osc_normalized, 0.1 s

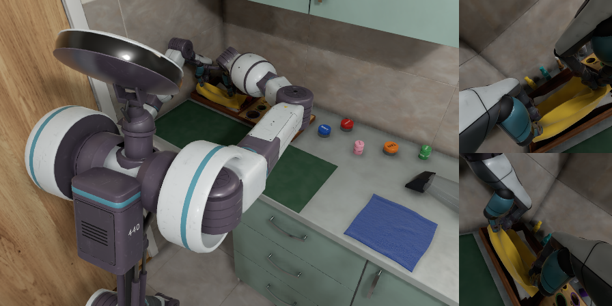R 901 169 106, 1 2 -100, 97 26 1, 0, tips 19 45 151, 30 55 152, 7 60 152. L 934 328 107, 3 6 -100, -98 21 -2, 0, tips 22 -38 152, 29 -56 152, 6 -53 151. Base. Camera -394 -490 1004, 66 35 -66, 43 -90 -5

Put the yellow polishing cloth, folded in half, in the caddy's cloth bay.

[0.037, -0.008, -0.008, 0.000, 0.000, 0.000, 1.00, 0.000, 0.000, 0.000, 0.000, 0.000, 0.000, 0.000, 0.000, 0.000, 0.031, -0.008, -0.006, 0.000, 0.000, 0.000, 1.00, 0.000, 0.000, 0.000, 0.000, 0.000, 0.000, 0.000, 0.000, 0.000, 0.000, 0.000, 0.000]
